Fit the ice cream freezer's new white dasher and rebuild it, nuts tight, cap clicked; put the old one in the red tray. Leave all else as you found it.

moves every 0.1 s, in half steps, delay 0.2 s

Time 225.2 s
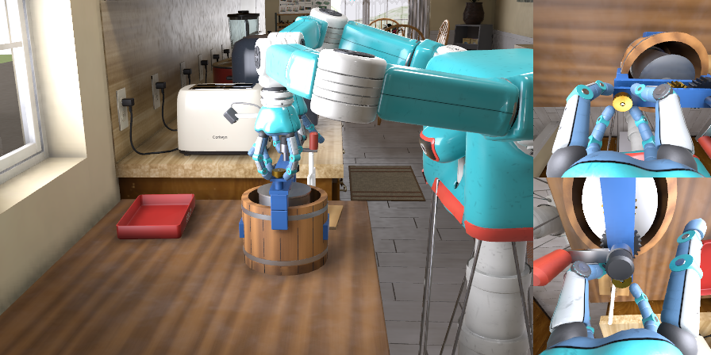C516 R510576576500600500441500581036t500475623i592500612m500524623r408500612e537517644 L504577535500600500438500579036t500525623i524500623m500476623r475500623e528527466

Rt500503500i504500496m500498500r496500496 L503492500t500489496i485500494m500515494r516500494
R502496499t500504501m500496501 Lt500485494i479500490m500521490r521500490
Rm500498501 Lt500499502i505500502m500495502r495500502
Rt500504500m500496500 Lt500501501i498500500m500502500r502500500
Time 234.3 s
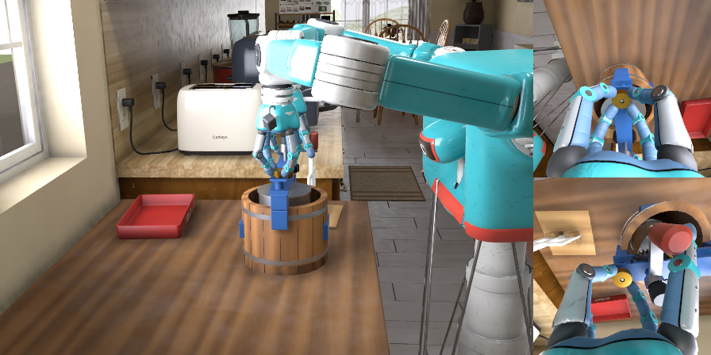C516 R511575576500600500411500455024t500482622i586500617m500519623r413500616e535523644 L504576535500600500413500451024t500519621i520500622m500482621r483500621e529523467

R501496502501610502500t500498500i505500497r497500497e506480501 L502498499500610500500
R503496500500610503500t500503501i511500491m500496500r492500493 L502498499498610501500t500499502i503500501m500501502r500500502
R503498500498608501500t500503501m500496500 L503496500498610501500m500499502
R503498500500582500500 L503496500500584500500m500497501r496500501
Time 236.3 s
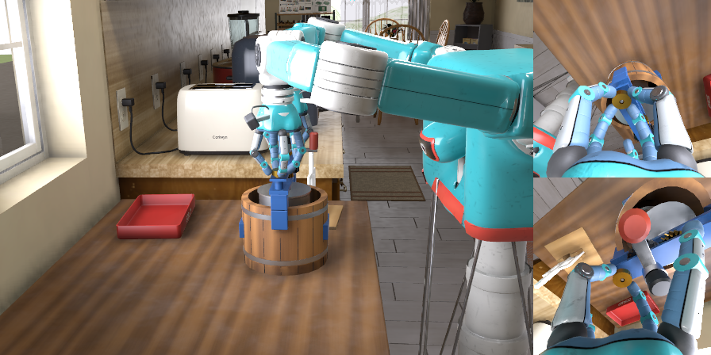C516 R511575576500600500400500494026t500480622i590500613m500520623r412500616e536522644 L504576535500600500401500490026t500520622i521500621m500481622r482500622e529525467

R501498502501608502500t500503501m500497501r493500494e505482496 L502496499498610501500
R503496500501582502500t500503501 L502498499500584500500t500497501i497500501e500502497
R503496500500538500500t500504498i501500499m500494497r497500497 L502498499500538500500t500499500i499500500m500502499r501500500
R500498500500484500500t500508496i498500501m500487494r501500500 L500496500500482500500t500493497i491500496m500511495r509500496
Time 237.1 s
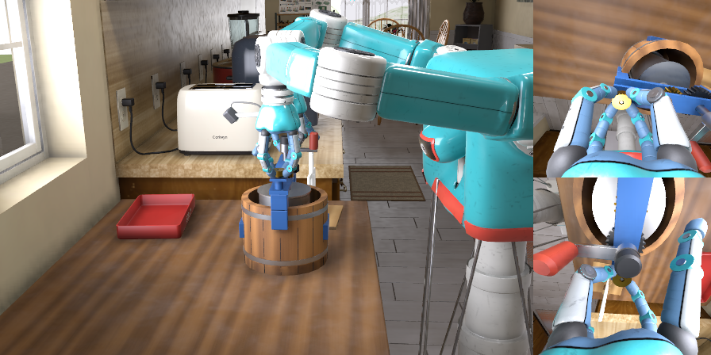C516 R510575576500600500423500564020t500483622i591500613m500516622r410500614e536519644 L504577535500600500421500561020t500516623i518500622m500483623r484500622e528526467

R503496500500390500500t500514493m500480489r502500501 L503494500500390500500t500491495i487500493m500516492r513500493
R503496500500398500500i495500503 L503496500500400500500t500489494i485500492m500517491r515500492
R503496500500414500500 L503496500500414500500t500488494i484500492m500518490r516500491
R503496500500442500500 L503494500500440500500t500487493i483500491m500520489r518500490
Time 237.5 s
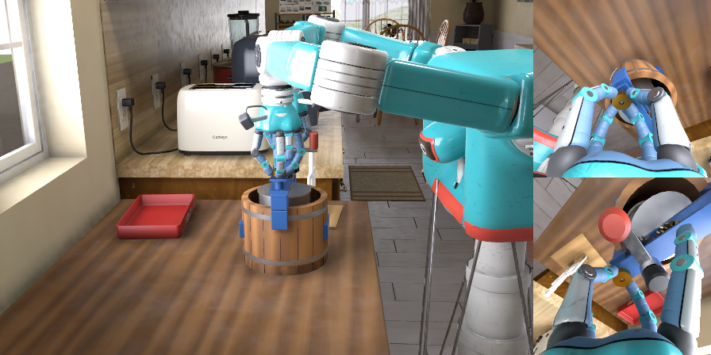C516 R510575576500600500401500488019t500484622i586500616m500516622r415500618e536522644 L504577535500600500401500483020t500516622i517500622m500483623r484500622e529524467

R503496500500474500500t500513493i496500502m500481489 L503494500501474502500i482500490
Rt500512494m500482490
L504496502500500500500
Ri497500501m500483491
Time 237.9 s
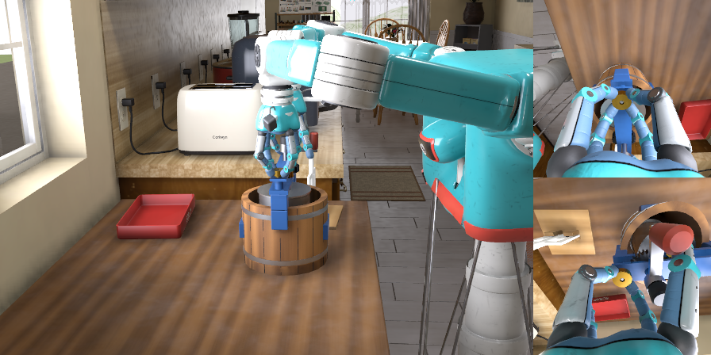C516 R510575576500600500416500446019t500484622i581500619m500516622r419500620e535524645 L504577535500600500418500442019t500516622i517500622m500484622r485500622e529522467

R503498500500500500500t500506497i499500501m500491496r498500499 Lt500493497i491500496m500511495r510500496
R503498500500498500500t500501500i501500500m500499500r499500500 L503494500500498500500t500499500i499500500m500500501r500500501
R503498500500514500500t500499500i502500499m500501500 L503494500500514500500t500501500i501500500m500498500r499500500
R503498500500546500500t500497500m500503500 L503496500500546500500t500503500i502500500m500497500r498500500
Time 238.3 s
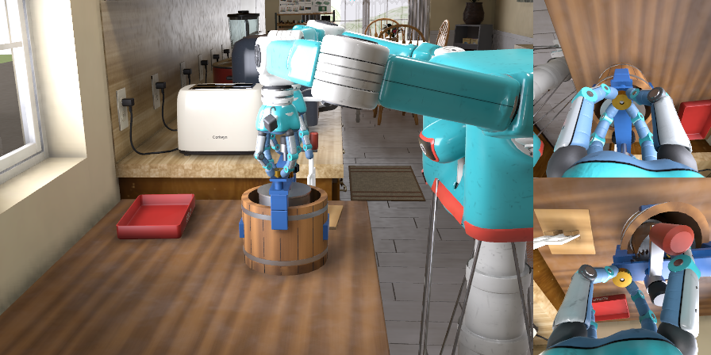C516 R510575576500600500416500446019t500484622i579500621m500516622r419500620e535524645 L504577535500600500418500442020t500517623i517500622m500484623r484500622e529522467

R503498500500576500500t500496499m500503499e502486496 L503498500500576500500t500503499i503500499m500497499r497500499
R503498500500596500500t500497500i501500499m500503500 L503498500500596500500
R503496500500604500500i503500498m500503500r498500499 L503498500498604501500i502500500
R502496499500608500500t500499500i508500495r493500495 L503498500498608501500t500501500m500498500r498500500
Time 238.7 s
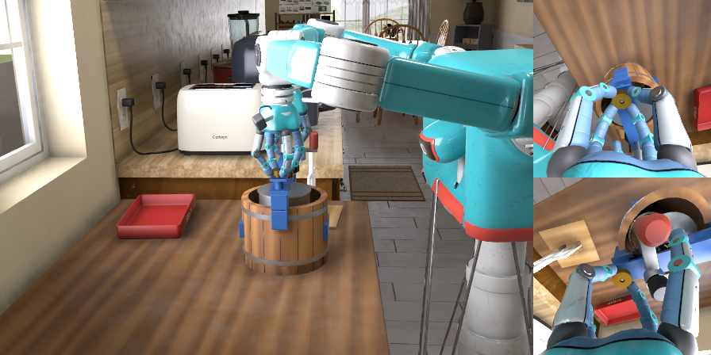C516 R511575576500600500403500475026t500481622i580500620m500519623r419500620e535523644 L504576535500600500404500471025t500520623i520500622m500481623r482500622e529523467

R500496500501610502500t500503501i516500489m500496501r486500489e505480496 L502498499500610500500t500497501i498500502m500503501r503500501
R503498500501610502500m500496501r488500490 L502496499500610500500i498500501r503500501
R503496500498582501500t500504500m500496500 L503496500500584500500t500496501i497500501
R503496500500538500500t500503499i503500498m500495498r493500494 L501498502500538500500t500498499i497500499m500504498r503500499
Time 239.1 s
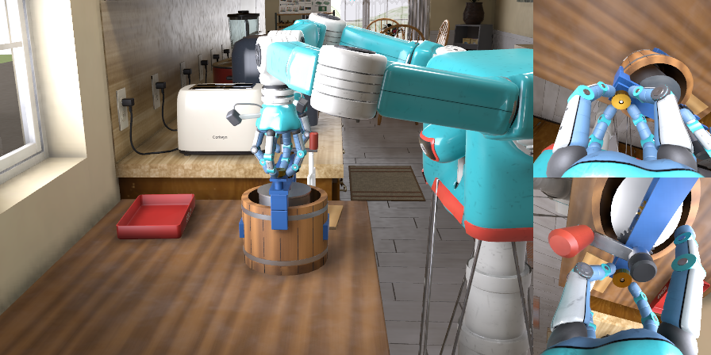C516 R510575576500600500415500553029t500479623i587500615m500521623r414500617e536519644 L504577535500600500413500550028t500520623i521500622m500479623r480500622e528526467

R503498500500484500500t500508496i499500501m500488494r497500497 L500498500500482500500t500493496i488500495m500512494r511500495
R502498499500432500500t500511495i495500504m500484492r501500501 L502498499500432500500t500491495i486500493m500515492r513500493
R500496500500402500500t500512494i495500504m500481490r504500503e498510504 L503496500500402500500t500492496m500514493
R502496499500394500500t500514493i495500504m500480489r504500503 L503496500500394500500t500492496i486500493m500515493r514500493
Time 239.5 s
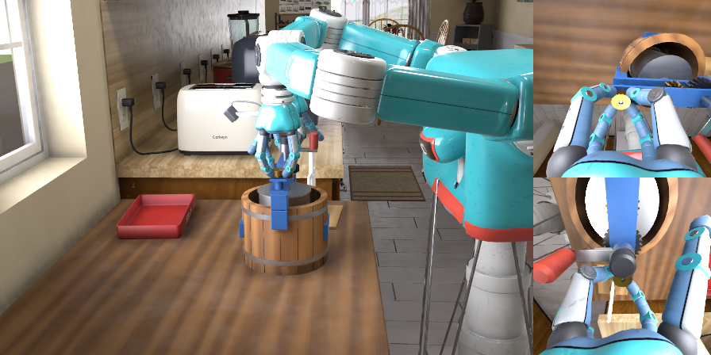C516 R511575576500600500430500571020t500483622i595500610m500517622r408500612e536519644 L504577535500600500427500568021t500516622i518500623m500482623r484500622e528527467

R502496499500392500500i495500504r504500503 L503496500501392502500t500491496
R503496500500390500500t500513493i495500504m500482490r505500503 L503494500500390500500m500515493
R503496500500390500500t500507497i498500501m500490496r502500501 L503496500500390500500t500495498i493500497m500508497r507500497
R503496500500390500500t500499500i502500498m500499500r498500499e497510500 L503496500500390500500t500500499i499500500m500499500r501500500
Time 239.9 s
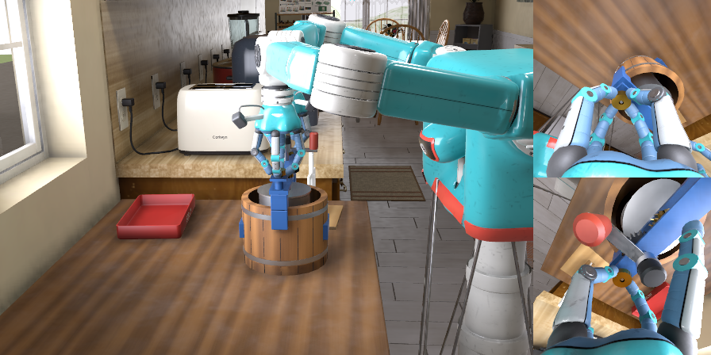C516 R510575576500600500400500498019t500484622i589500614m500516622r412500616e535522644 L504577535500600500400500494020t500516622i518500622m500483622r485500622e529524467

R503498500500440500500t500498500i503500497m500501500 L503496500500440500500t500502500i501500500m500498500r498500500
R503498500500528500500t500497500m500502500 L504496502500528500500t500503500i503500500m500497500r497500500
R503498500500588500500t500497499m500503499 L504496502500590500500t500503500i503500500m500497500r497500500
R502496499500608500500t500497500 L503496500500608500500
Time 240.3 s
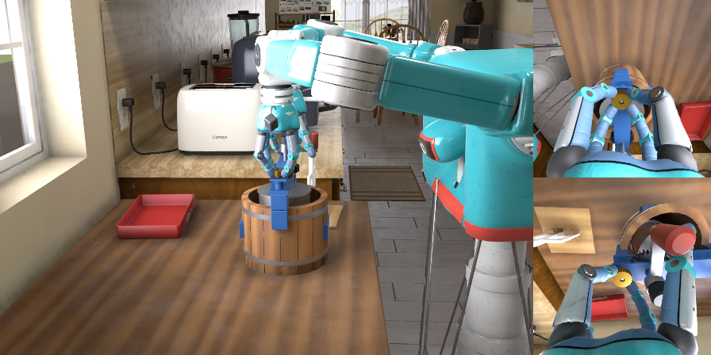C516 R510575576500600500417500444022t500482623i587500616m500517623r412500616e535524644 L504576535500600500420500440023t500518622i519500623m500481623r483500623e529523467

R503496500500610500500m500503499e504484499 L502498499500610500500i501500500
R503498500500610500500i505500496m500502500r499500499 L502498499500610500500r498500500
R502496499500610500500t500503501i510500492m500498501r492500493 L502498499498608501500t500497500i496500500m500504500r503500500
R503496500501608502500m500498501e505480496 L503496500498608501500t500497501
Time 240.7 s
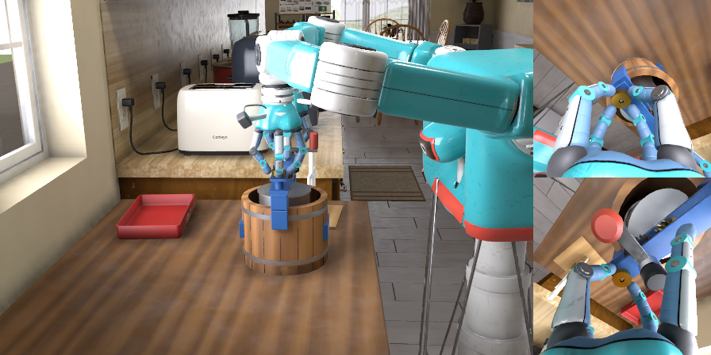C516 R511575576500600500403500525028t500479622i587500616m500521622r411500615e536520644 L504576535500600500402500521029t500521622i522500623m500479623r480500623e528526467

R503496500501582502500t500504501m500497501 L503498500500584500500t500497501i496500500m500504500
R503498500500538500500t500502499i503500497m500498499r497500498 L502498499500538500500t500500499i497500499m500503499r502500499
R500498500500484500500t500508497i499500500m500489496r502500502 L500498500500484500500t500495497i490500495m500510495r508500496
R501498502500432500500t500513494i496500503m500481491r505500504 L501496502500432500500t500491495i485500492m500515492r514500492
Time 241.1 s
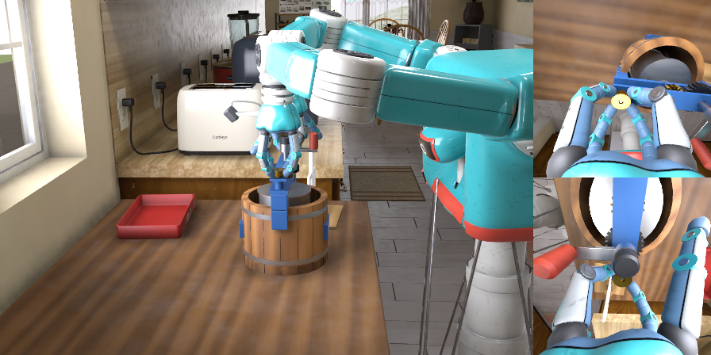C516 R511575576500600500438500578024t500482623i595500610m500519623r405500609e537518643 L504576535500600500435500576024t500518623i520500623m500481623r482500623e528527467

R503498500500402500500t500516491i495500504m500478488r507500506 L501496502501402502500i485500492m500516492r514500492
R503498500500394500500i495500504m500480489r506500505e497512502 L501496502501394502500
R503496500500392500500t500513493i495500504m500482491r504500503 L503494500501392502500t500492496i484500492m500516492r514500493
R502496499500390500500t500512494i494500504m500483491r504500503 L503494500500390500500t500490495i482500491m500518491r516500492
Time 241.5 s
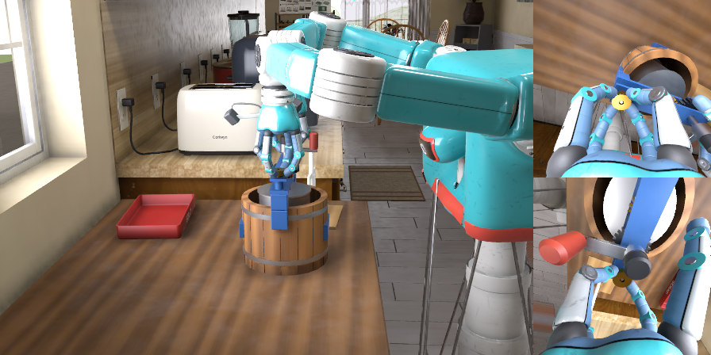C516 R511575576500600500412500548019t500484623i593500611m500516622r409500613e536520644 L504577535500600500410500544021t500517622i518500622m500483622r484500621e528527467

R502498499499390498500t500506497i499500501m500491496r501500501 L503496500502390499500t500495498i491500496m500509496r508500496
R503498500499390498500t500501500i503500498m500499500r498500499 L503496500502390499500t500499500i501500500m500499500r501500500
R503498500500440500500t500499500m500501500 L503494500500440500500t500501500i502500500m500498500r498500500
R503498500501530502500t500498500m500503500e503490500 L503496500498528501500t500503500i503500500m500497500r498500500
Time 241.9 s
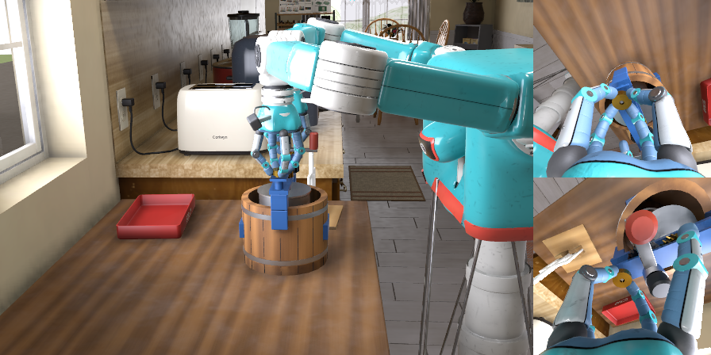C516 R510575576500600500405500467019t500484623i587500616m500517622r413500616e535523644 L504577535500600500407500463020t500517622i518500622m500483622r484500621e529524467

R503498500500590500500t500497499m500504499 L503496500500588500500
R502496499500606500500m500503500 L503498500500608500500e499506498
R500496500500608500500t500498500m500502500 L501498502500610500500m500498500r498500500
R503496500500610500500t500498500i502500498r496500497 L503498500498610501500t500502501i501500501m500498501r497500501
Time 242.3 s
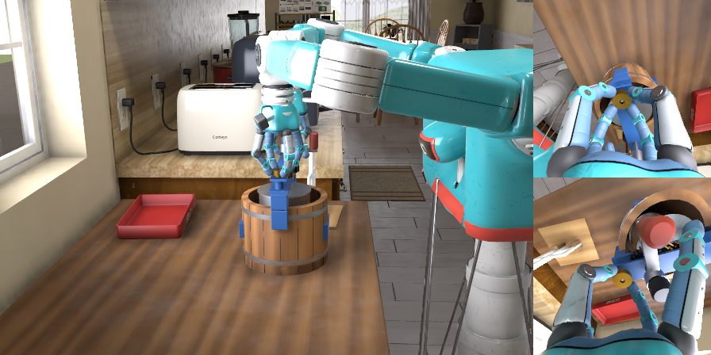C516 R511575576500600500404500473025t500481623i591500613m500520622r411500615e535523644 L504576535500600500405500469026t500520622i521500622m500480622r482500622e529524467

R503498500500610500500t500503501i505500495m500497501r493500494e506480498 L502498499498610501500t500497501i497500501m500503501r502500501
R503498500501610502500r493500494 L502496499500610500500t500497501r502500501
R502496499501584502500i504500497m500496500 L502496499500582500500t500496500i496500500m500504500r503500501
Rt500502499i502500499m500496498 L503498500500536500500t500498499i496500498m500504498r503500499
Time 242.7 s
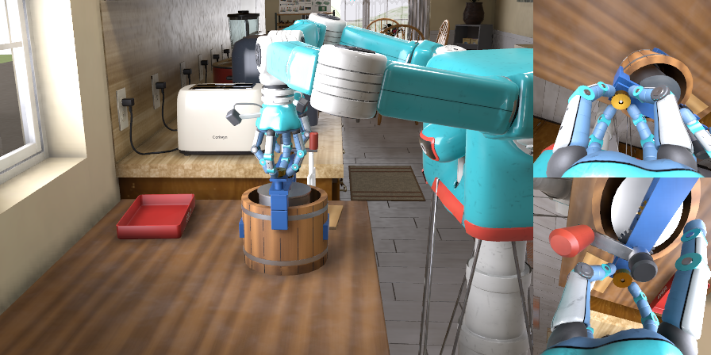C516 R511575576500600500421500562027t500481623i593500611m500520623r407500612e536518644 L504576535500600500419500559027t500520623i521500623m500480623r481500623e528527467

R501496502500482500500t500508496i499500501m500488494r500500499 L503498500500484500500t500493496i488500494m500512494r511500494
R501496502500434500500t500513492i495500504m500481489r503500503 L503498500500434500500t500490495i484500492m500517492r515500492
R503496500500404500500t500514492i495500504m500480489r506500504 L503496500500402500500m500516492
R503496500500392500500t500515492i495500504m500480489r505500504 L503496500500392500500t500491495i484500492m500516492
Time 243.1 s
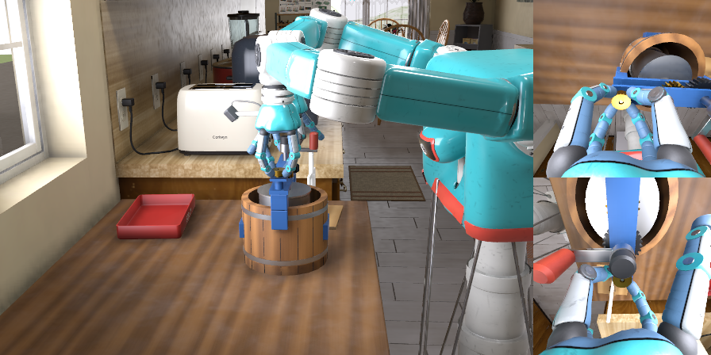C516 R510575576500600500430500571021t500483623i595500609m500517622r407500611e536519644 L504576535500600500427500568022t500517622i519500622m500482623r484500622e528527467

R503496500500390500500t500515492i495500504m500479488r505500504e497512502 L503496500501392502500t500490495i483500492r514500493
R503496500500390500500i495500504r506500504 L503496500501392502500m500516492
R503496500499400498500i494500504r504500503 L503496500500400500500i483500491m500517491r515500492
R503496500499416498500 L503496500500414500500t500489495i483500491
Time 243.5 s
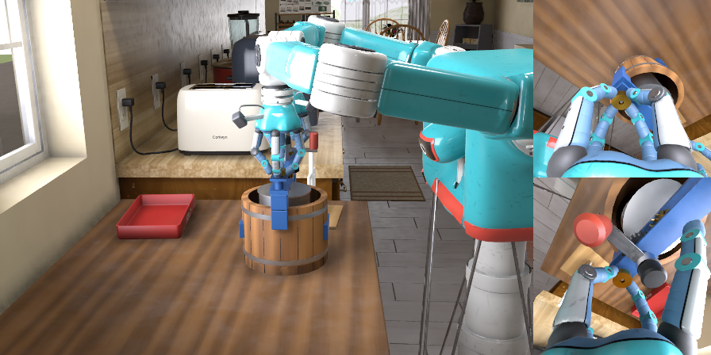C516 R510575576500600500400500498019t500484622i589500614m500516622r412500616e535522644 L504577535500600500400500494021t500516622i518500622m500483622r484500622e529524467

R503496500500442500500i494500504r502500501 L503496500500440500500t500489494i481500490m500518490r517500491
R503496500501474502500i494500503r501500500 L503496500500474500500
Ri494500503 L504496502500494500500
R503496500500498500500r502500501
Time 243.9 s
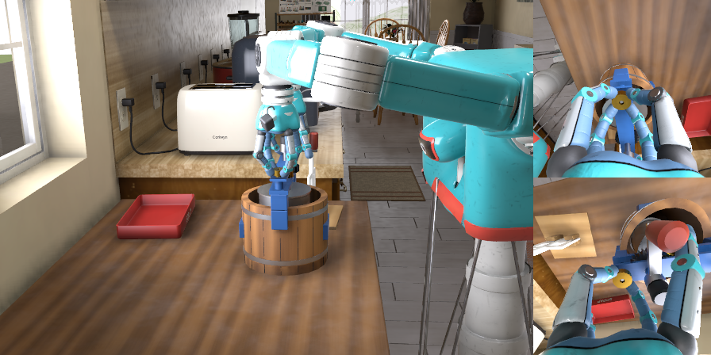C516 R510575576500600500414500448019t500484622i584500617m500516622r416500618e535524645 L504577535500600500417500445020t500516622i518500622m500483622r484500622e529523467

Ri495500502r504500502 Lt500488494i481500490m500519490
Lt500486493i479500488m500521488r520500489
Rt500508496i499500501m500489495r501500501 Lt500493497i489500495m500511495r510500495
R503494500500498500500t500499500i503500499m500499500r497500498 L503496500500498500500t500501500i499500500m500500501r500500501
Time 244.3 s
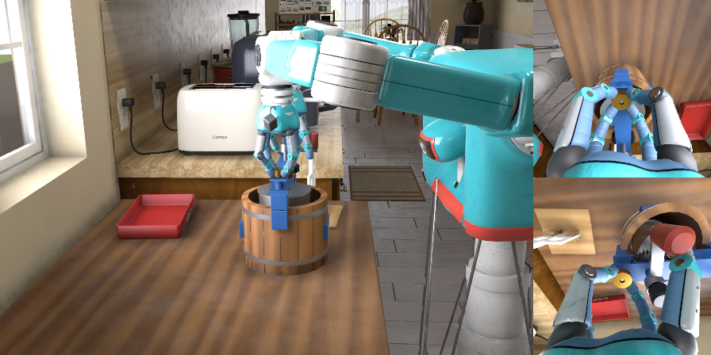C516 R510575576500600500416500445019t500484622i577500621m500516622r419500620e535524644 L504577535500600499419500442020t500516622i518500622m500483622r484500622e529523467

R503494500500514500500t500498500i503500499m500501500r497500498 L504496499500514500500t500502500i501500500m500498500r498500500
R503496500500546500500t500498500m500502500e502488496 L504496499500546500500t500503500i502500500m500497500r497500500
R503496500500576500500t500498500m500502500 L503498500500576500500i503500499
R502496499500596500500t500498500 L503498500500596500500i502500500
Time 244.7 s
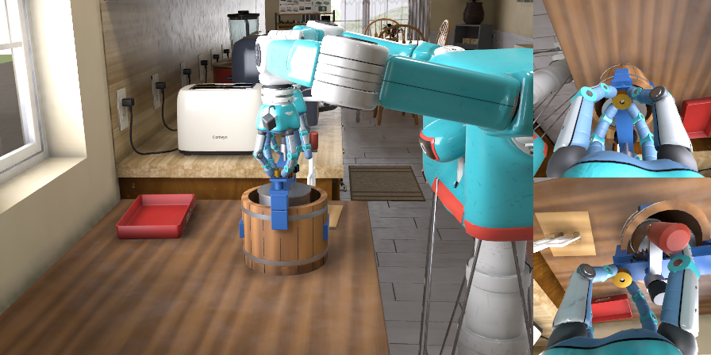C516 R511575576500600500412500453023t500482622i579500621m500518623r418500619e535524644 L504576535500600500414500449024t500519623i519500623m500482623r482500623e529523467

R502498499500606500500 L501496502500606500500t500501500i502500500m500498500r497500500
R503498500501608502500e504482499 L500498500500608500500t500502500m500498500
R501498502501610502500i517500488r487500490 L502498499500610500500t500497501i497500501m500504501r503500501
R501496502498610501500t500504499i516500489m500493498r488500492 L503496500500610500500m500504501r503500501
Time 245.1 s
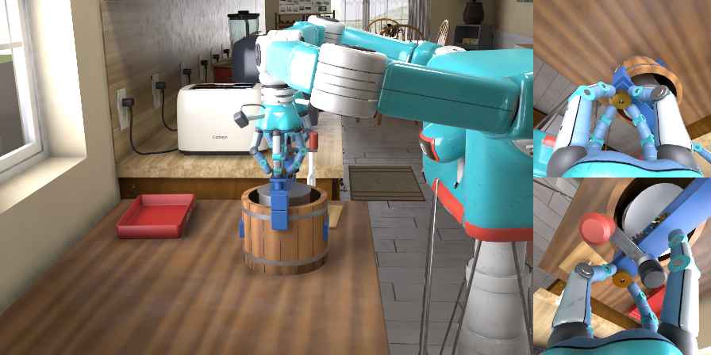C516 R511575575501600500403500525027t500480622i579500620m500520623r417500618e536521644 L504576535500600500402500520028t500520622i521500622m500479623r480500622e529525467

R503496500498584501500t500501501i514500490m500498501r489500492 L503498500500584500500
R503498500500538500500t500503501m500498501r495500496 Lt500497498i495500498m500505497r504500498
R502498499500482500500t500504498i501500499m500493497r500500499 L502496499501484502500t500492496i487500494m500513493r511500494
R502498499500432500500t500510494i496500504m500484490r502500502e499504498 L500496500501434502500t500489494i482500491m500518490r516500491
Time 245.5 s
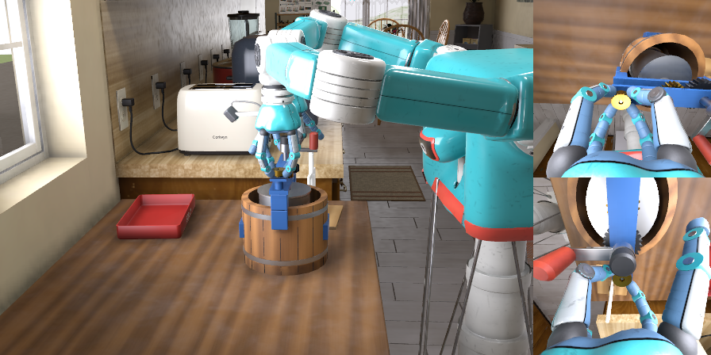C516 R511575576500600500440500580024t500481623i594500610m500518623r405500609e537518644 L504576535501600500437500577024t500518624i520500624m500481624r482500623e528527467

R503498500500404500500t500513492i495500504m500479487r504500503 L500496500500402500500t500490495i485500492m500515492r513500493
R503496500500394500500i495500504r505500504 L502494499500392500500i484500492m500516492r513500494
R502496499500390500500t500513493i495500504r505500504 L502494499500392500500
R503496500500390500500t500513493i494500504m500479488r506500504 L502494499500390500500t500489494i482500490m500518490r515500492
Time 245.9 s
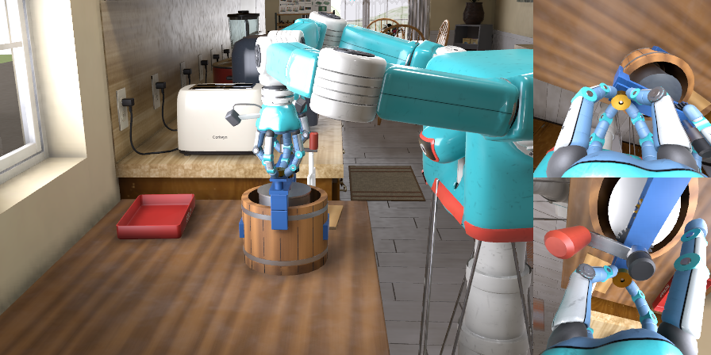C516 R510575576500600500404500529020t500483621i591500613m500516622r410500614e536521644 L504577535500600500403500525021t500516622i519500623m500483622r484500621e528526467

R503496500500392500500t500507497i498500501m500489495r502500501e497510500 L504496499500390500500t500494497i490500496m500509496r508500496
R503496500500390500500t500500499i503500498m500500501r497500498 L504496499500390500500t500499500i499500500m500500501r500500499
R504496499500440500500t500498500m500502500 L504494499500440500500t500502500i501500500m500498500r498500500
R503496500500530500500t500498500i503500498m500502500 L504496499500530500500t500502500i503500500m500497500r497500500
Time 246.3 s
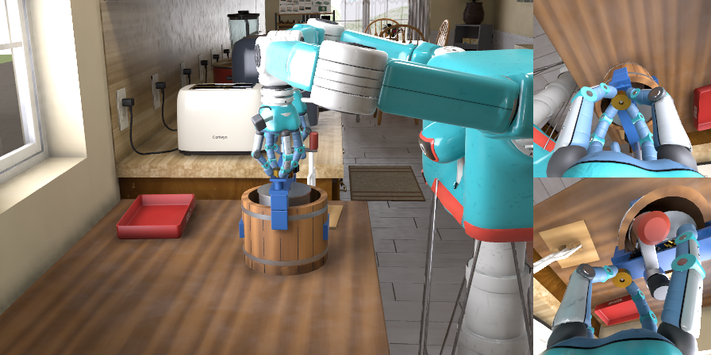C516 R510575576500600500409500458020t500483622i587500616m500516622r414500617e535523644 L504577535500600500411500454021t500517622i519500623m500483622r484500622e529524467

R503496500501588502500m500501499 L504496499500590500500t500502499i503500499m500497499
R503496500501606502500 L503498500500608500500i502500500r498500500
R502498499500610500500e504482499 L501498502500608500500t500502500m500498500r498500500
R502498499500610500500 L501498502498608501500t500502501m500498501r497500501
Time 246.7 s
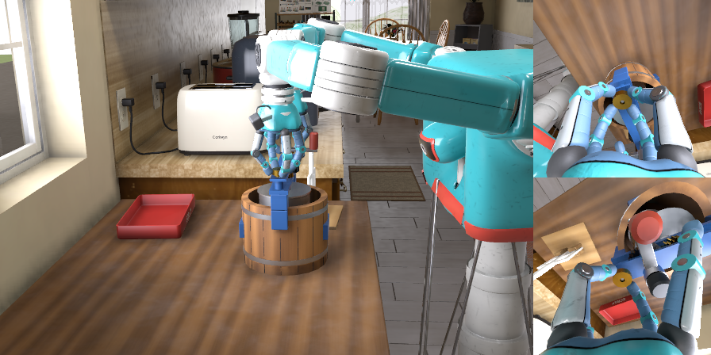C516 R511575576500600500400500493025t500480622i590500613m500519622r410500614e535522644 L504576535500600500401500490027t500520622i522500623m500479622r481500622e529525467

R503496500500610500500t500502501i506500495m500502501r494500495 L503496500498610501500t500497501i496500500m500503501r502500501
R503496500500608500500m500503501 L503498500500610500500
R503496500500584503500t500502501 L502498499500584500500t500496500i495500500m500505500
Rt500502499m500495498r498500498 L502498499500538500500t500498499i497500499m500504498r502500499
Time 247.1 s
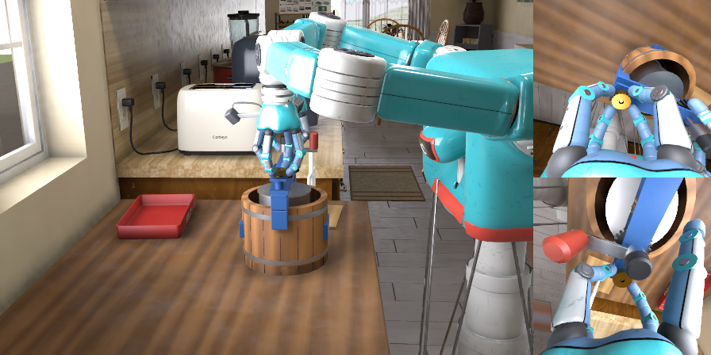C516 R511575576500600500428500569026t500482623i594500610m500520622r406500611e536519644 L504576535500600500425500567026t500519623i520500623m500480623r481500623e528527467

R501498502500482500500t500508496i498500501m500485494r501500501e501498502 L503496500500484500500t500493496i489500495m500512494r510500495
R501498502499434498500t500514492i495500504m500477488r505500504 L503496500500432500500t500489494i484500492m500517491r516500492
R502496499500404500500t500514492i495500504m500479489 L503496500500402500500i484500492r514500493
R502496499500392500500t500515492i495500504r505500504 L503494500500394500500e504480499
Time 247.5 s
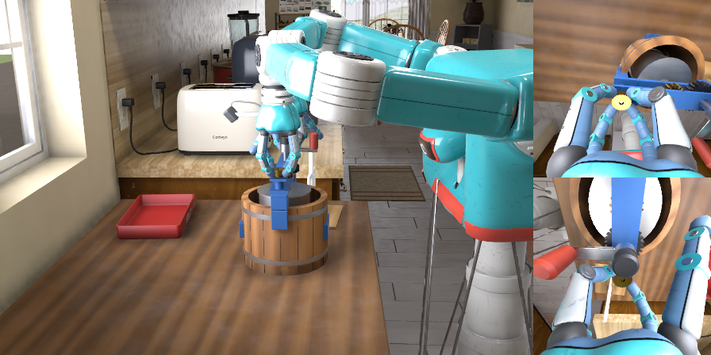C516 R511575576500600500430500571021t500483622i594500610m500517621r405500610e537518644 L504577535500600500427500568021t500517622i518500622m500483622r484500622e528528467

R503496500500390500500i495500504r505500504 L503494500501390502500t500490495i485500492
R503496500500390500500i495500504r505500504e497510500 L503494500501390502500r513500493
R503496500500390500500t500507497i499500501m500490496r502500501 L503496500500390500500t500495498i492500497m500508497r507500497
R503496500500392500500t500499500i503500498m500499500r498500498 L503496500500390500500t500501500i500500501m500500501r501500500
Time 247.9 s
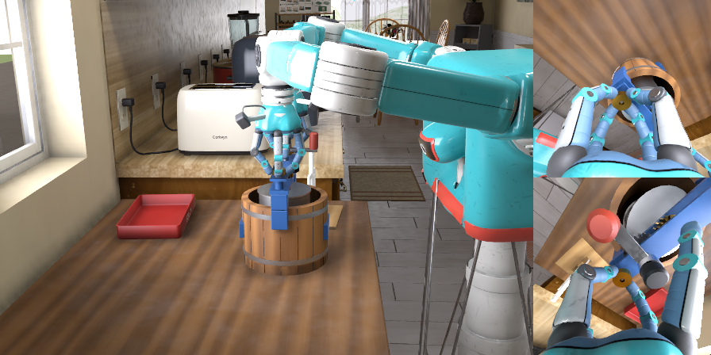C516 R510575576500600500400500498020t500484622i589500615m500516621r411500614e536522644 L504577535500600500400500494020t500517622i517500622m500483622r484500621e529524467

Rt500498500m500501500r497500497 L504496502500440500500t500502500i502500500m500498500r499500500
R503498500500528500500t500498500m500502500 L503496500500530500500t500502500i503500500m500497500r497500500
R504498499500588500500i502500498m500501499 L503496500500590500500t500502499
R503498500501608502500i500500499e503482498 L503498500500606500500
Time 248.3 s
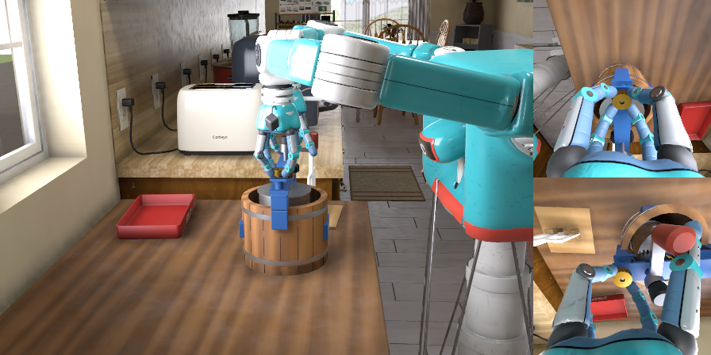C516 R510575576500600500415500447023t500482622i590500614m500518622r413500616e535524645 L504576535500600500417500444024t500519623i519500623m500482623r483500622e529522467

R502498499501610502500 L503498500500608500500t500501500
R502496499500610500500t500499500i500500499 L502498499500610500500t500501501i501500500m500498500r498500501
R503496500500610500500t500502501i508500493m500499502r491500492e504486499 L502498499498610501500t500498501i496500500m500503500r502500501
R501496502500610500500t500500501m500501501 L503496500498610501500t500497501
